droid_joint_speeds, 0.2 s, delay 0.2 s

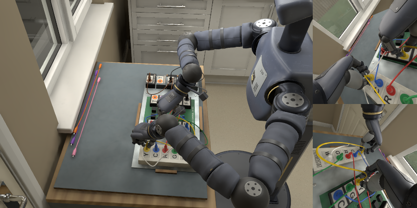R joints 73 11 -78 110 45 -85 59, 451 106 86, 0 0 -100, 82 57 0, 4, tips 15 37 125, 24 56 126, 7 55 126, -10 41 66, -22 39 59. L joints 81 64 -83 112 77 -55 16, 528 223 85, -1 0 -100, -82 58 1, 7, tips 15 -34 125, 24 -58 126, 6 -55 126, -10 -40 66, -22 -39 60. Torso joints 632. Base. Camera 445 889 977, 5 -70 -71, -100 -8 1

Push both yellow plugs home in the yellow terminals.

[0.00, 0.00, 0.00, 0.00, 0.00, 0.00, 0.00, 1.00, -0.001, 0.024, -0.007, -0.004, -0.019, -0.003, -0.005, 0.011, -0.007, 0.000, 0.000, 0.000, 0.000, 0.000, 0.000, 0.00, 0.01, 0.00, 0.00, 0.00, 0.00, 0.00, 1.00, 0.000, 0.000, 0.000, 0.004, 0.005, 0.001, 0.001, 0.011, 0.001, 0.000, 0.000, 0.000, 0.000, 0.000, 0.000, 0.000, 0.000, 0.000, 0.00]
